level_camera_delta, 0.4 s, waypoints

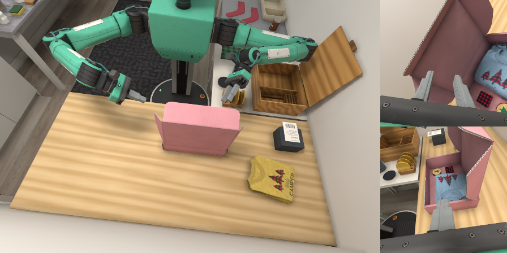R -157 627 443, 82 57 -7, -9 0 -100, 0. L 197 598 444, -46 35 -82, -29 81 51, 37. Base. Camera 888, 6 89 46, 100 -7 0

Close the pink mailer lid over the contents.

R500500500500500500504 L541503500528505514485 B500500500
